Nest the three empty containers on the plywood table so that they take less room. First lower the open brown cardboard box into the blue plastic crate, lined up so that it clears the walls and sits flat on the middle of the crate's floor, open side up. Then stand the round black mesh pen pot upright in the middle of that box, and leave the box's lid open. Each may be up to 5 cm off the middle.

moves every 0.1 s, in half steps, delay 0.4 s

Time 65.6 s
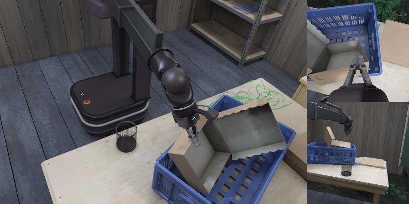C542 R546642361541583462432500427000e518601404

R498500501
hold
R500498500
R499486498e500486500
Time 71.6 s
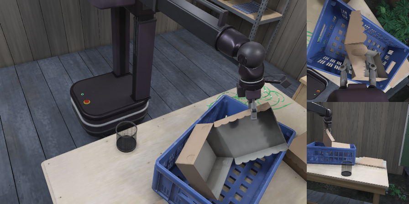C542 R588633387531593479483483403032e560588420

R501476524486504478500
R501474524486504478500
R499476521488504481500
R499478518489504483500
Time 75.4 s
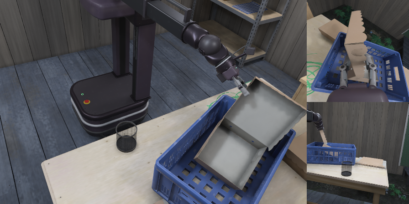C542 R587627406566550444455467417032e541603456

R500516500e500516500
R500532500e500532500
R500546500e502542499
R500554500e503544498
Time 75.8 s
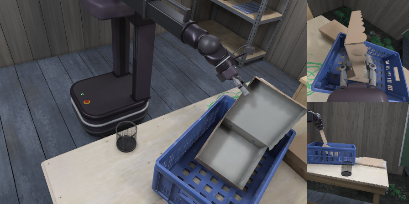C542 R587628406566550444455467417032e541603455

R499554498e503544498
R499548498e500542500
R500536500e497542502
R498518501e498524504
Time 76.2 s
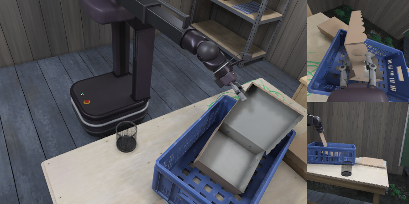C542 R587638406566551445455467417032e541611455

hold
hold
R500498500
hold
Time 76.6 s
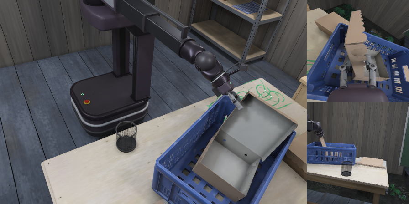C542 R587644406566550444455467417032e541620455

hold
R497494502498502497500
R495490506496504495500
R493484511494506492500
R491480512491508489500
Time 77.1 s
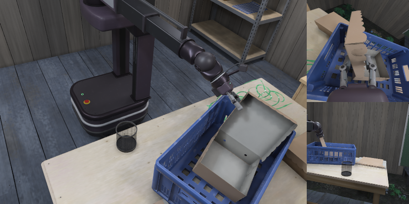C542 R587644406566550444455467417032e541619456

R489476516490508487500
R488474517490510487500
R488476517490510487500
R489478516490508490500
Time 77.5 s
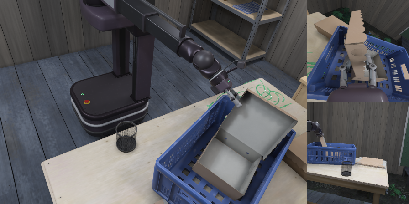C542 R585640409566543439449466421032e539619460

R491482512491508492500
R493486508495506494500
hold
hold
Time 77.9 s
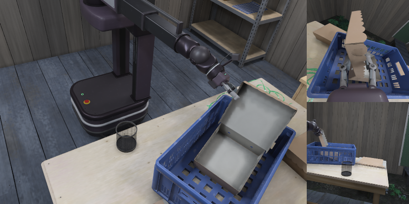C542 R583636412565534432441466427032e537619467

hold
R500502500
R499514498e500516500
R499532498e500532500
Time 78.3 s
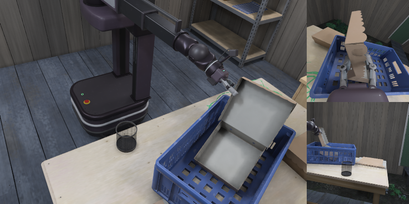C542 R582634413564530430438466429032e537619469

R500546500e500542500
R500554500e501544502
R498554501e502544499
R497550500e500542500
R499544498e500544500
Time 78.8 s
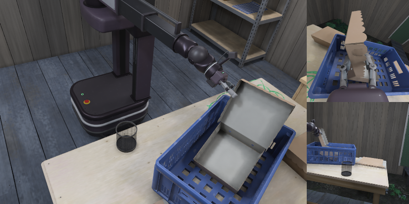C542 R582639413564530430439466429032e537625469

R500530500e500538503
hold
hold
hold
